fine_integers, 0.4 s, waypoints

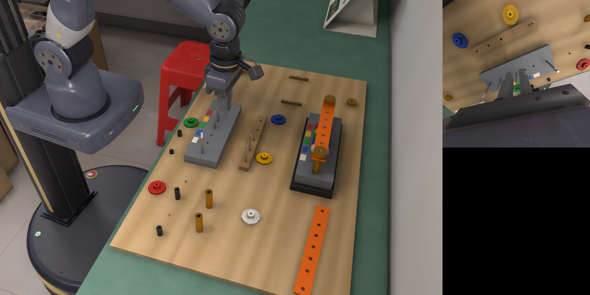R 481 44 921, 0 0 -100, 0 -100 0, 16. Base. Camera 773 -647 1521, -29 66 -70, 92 40 0
48095,4359,92141,31374,-10,32,1565,0,0,0

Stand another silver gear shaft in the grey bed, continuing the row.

55888,2433,90561,31367,-16,45,1565,2,0,0
